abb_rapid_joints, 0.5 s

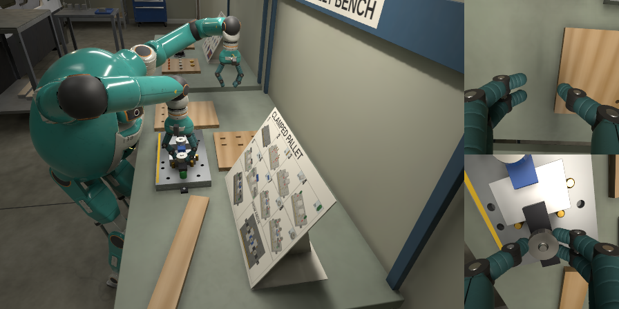R joints 131 65 -96 124 107 -73 69, 395 -116 90, 0 0 -100, 97 22 0, 26, tips 0 -21 145, 12 21 146, -12 22 146. L joints 92 96 -47 113 -71 103 -109, 418 345 176, -1 0 -100, -90 -44 1, 36, tips 0 28 146, 12 -26 146, -12 -26 147. Torso joints 414. Base. Camera 769 -869 663, -21 80 -56, 96 28 3
T_ROB_R: MoveAbsJ [130.6,65.0,-96.5,124.4,106.8,-73.4,69.1], vmax, fine, tool0;
T_ROB_R: g_MoveTo 25.7;
T_ROB_R: Set_thumb [0.0,-21.5,144.9];
T_ROB_R: Set_index [11.5,20.7,146.0];
T_ROB_R: Set_middle [-11.5,22.0,146.2];
T_ROB_L: MoveAbsJ [92.3,96.2,-47.4,113.5,-71.0,102.5,-108.9], vmax, fine, tool0;
T_ROB_L: g_MoveTo 36.1;
T_ROB_L: Set_thumb [0.0,27.6,146.1];
T_ROB_L: Set_index [11.5,-25.7,146.3];
T_ROB_L: Set_middle [-11.5,-25.6,146.9];
Set_torso [414.0];
Set_base [0.0,0.0,0.0];

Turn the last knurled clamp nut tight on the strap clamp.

T_ROB_R: MoveAbsJ [135.9,64.0,-103.0,124.0,108.8,-69.1,131.9], vmax, fine, tool0;
T_ROB_R: g_MoveTo 10.8;
T_ROB_R: Set_thumb [0.0,-3.1,137.5];
T_ROB_R: Set_index [11.5,7.1,141.4];
T_ROB_R: Set_middle [-11.5,7.4,141.5];
T_ROB_L: MoveAbsJ [92.1,96.2,-47.6,113.5,-71.1,102.3,-109.0], vmax, fine, tool0;
T_ROB_L: g_MoveTo 36.8;
T_ROB_L: Set_thumb [0.0,27.7,146.0];
T_ROB_L: Set_index [11.5,-25.8,146.3];
T_ROB_L: Set_middle [-11.5,-25.7,146.9];
Set_torso [415.0];
Set_base [0.0,-0.1,0.0];
